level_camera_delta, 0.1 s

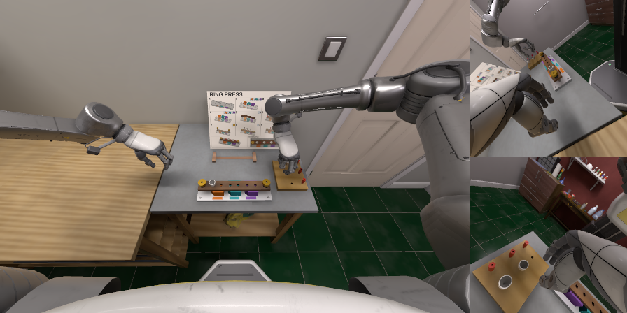R 200 507 381, 0 100 0, 27 0 -96, 33, tips 15 27 134, 26 75 135, 7 76 136, -11 44 71. L -293 485 364, 0 100 0, -100 0 -1, 35, tips 14 -25 134, 26 -77 135, 7 -76 135, -11 -43 71. Base. Head 0 50. Camera 608, 0 77 64, 100 0 0

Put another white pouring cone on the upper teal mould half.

R534514507500488500500t499500500i500500500m500500500r500500500 L500500500500500500499t500500500i500500500m500500500r500500500 B500500500
